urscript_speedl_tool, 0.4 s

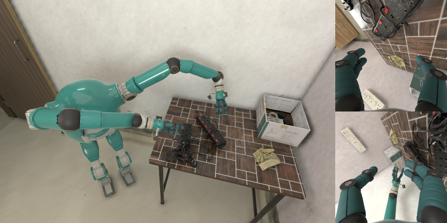R 62 737 650, 96 29 2, -27 84 47, 60, tips 0 -39 146, 12 38 147, -12 37 147. L 355 801 837, 17 75 -64, 57 46 68, 113, tips 0 65 145, 12 -65 146, -12 -64 147. Camera 972, 0 68 73, 100 0 0

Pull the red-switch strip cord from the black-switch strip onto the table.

speedl(in_tool([0.017, 0.008, -0.037, -0.07, 0.12, 0.22]), a=5) # right
rq_move(109) # right
set_thumb([0.000, -0.013, 0.001]) # right
set_index([0.000, 0.014, 0.000]) # right
set_middle([0.000, 0.017, 0.000]) # right
speedl(in_tool([0.000, 0.000, 0.000, 0.00, 0.00, 0.00]), a=5) # left
rq_move(80) # left
set_thumb([0.000, -0.032, -0.001]) # left
set_index([0.000, 0.043, 0.001]) # left
set_middle([0.000, 0.037, 0.000]) # left
